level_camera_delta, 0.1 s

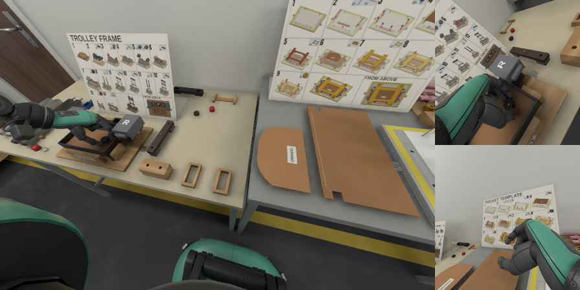R 404 201 197, -75 48 45, 24 -44 86, 17, tips 15 24 124, 15 69 126, 7 43 74, -10 40 66, -21 39 60. L -413 364 316, 0 100 0, -65 0 -76, 23, tips 17 -29 124, 24 -67 125, 6 -68 125, -10 -40 63, -21 -40 57. Base. Head 14 40. Camera 1189, -5 80 60, 100 6 0

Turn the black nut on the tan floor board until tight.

R500500500500500500499t500500500i500500500m500500500r500500500l501500500 L500500500500492501499t498501499i500501500m500500500l500500500 B500500500
